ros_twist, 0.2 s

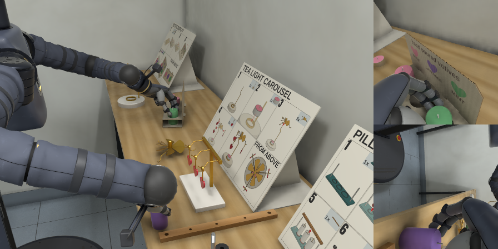R 341 -471 832, 53 31 -79, -50 87 0, 34, tips 16 24 124, 23 73 125, 6 72 125, -10 40 64, -21 39 57. L 572 71 835, 37 -34 -87, -68 -73 0, 35, tips 15 -22 124, 24 -71 125, 6 -72 125, -10 -43 56, -22 -42 51. Base. Camera 155 -1129 1355, 33 85 -42, 93 -38 -2

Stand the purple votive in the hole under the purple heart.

right_twist: {linear: {x: 0.000, y: 0.000, z: 0.000}, angular: {x: 0.00, y: 0.00, z: 0.00}}
right_gripper: {position: 0.019}
right_thumb: {thumb_x: 0.000, thumb_y: 0.000, thumb_z: 0.000}
right_index: {index_x: -0.001, index_y: -0.010, index_z: -0.003}
right_middle: {middle_x: 0.000, middle_y: -0.008, middle_z: 0.002}
right_ring: {ring_x: 0.000, ring_y: 0.000, ring_z: -0.014}
right_little: {little_x: 0.003, little_y: 0.000, little_z: -0.006}
left_twist: {linear: {x: 0.000, y: -0.001, z: 0.003}, angular: {x: 0.00, y: 0.00, z: 0.00}}
left_gripper: {position: 0.038}
left_thumb: {thumb_x: -0.001, thumb_y: 0.022, thumb_z: 0.001}
left_index: {index_x: 0.001, index_y: -0.019, index_z: 0.001}
left_middle: {middle_x: 0.000, middle_y: -0.017, middle_z: 0.001}
left_ring: {ring_x: 0.000, ring_y: 0.000, ring_z: 0.000}
left_little: {little_x: 0.000, little_y: 0.000, little_z: 0.000}
cmd_vel: {linear: {x: 0.000, y: 0.000}, angular: {z: 0.00}}
